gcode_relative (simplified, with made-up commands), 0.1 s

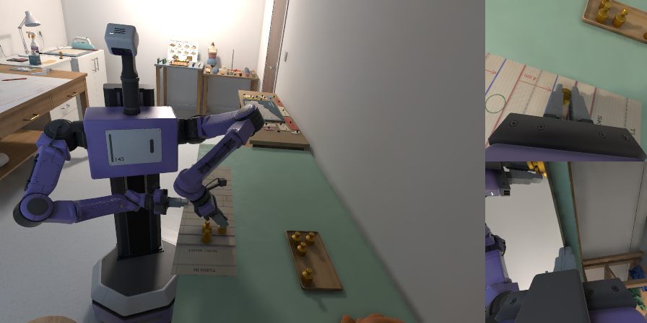R 242 174 1, 31 95 0, 0 0 -100, 0. L 452 265 50, 11 60 -79, 99 -17 1, 17. Base. Camera 1222 -43 715, -81 37 -45, 37 92 11

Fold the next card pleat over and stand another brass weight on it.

T1 G91 G1 X0.0 Y0.0 Z2.0
T2 G91 G1 X0.0 Y0.0 Z0.0 A0.0 B0.0 C0.0 S0.0
